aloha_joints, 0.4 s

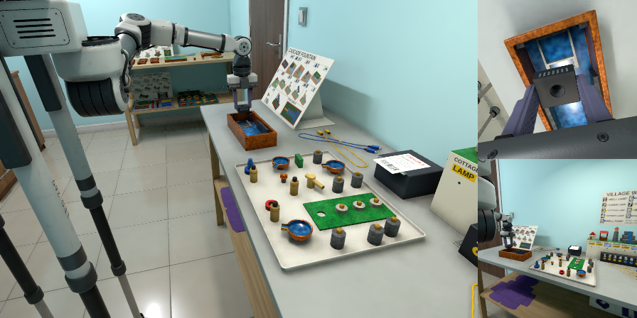R joints -77 107 105 86 72 77 -86, 707 334 905, -1 0 -100, 99 -15 -1, 45. Torso joints 625. Base. Camera 315 -689 1262, 29 83 -48, 93 -35 -4
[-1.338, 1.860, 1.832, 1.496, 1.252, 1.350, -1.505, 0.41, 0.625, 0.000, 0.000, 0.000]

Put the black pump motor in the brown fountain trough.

[-1.320, 1.829, 1.857, 1.411, 1.259, 1.343, -1.506, 0.30, 0.625, 0.000, 0.000, 0.000]
